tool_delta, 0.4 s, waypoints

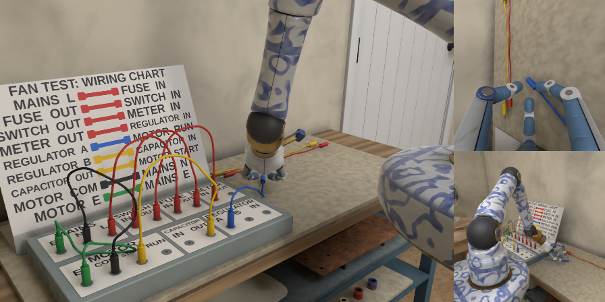R 90 408 1000, 6 68 73, -5 74 -68, 26, tips 0 -21 146, 18 10 146, -18 10 147. Base. Camera 461, 0 34 94, 100 0 0

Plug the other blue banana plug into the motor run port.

R498499529503499499497t500502500i498499500m502499500 B500500500
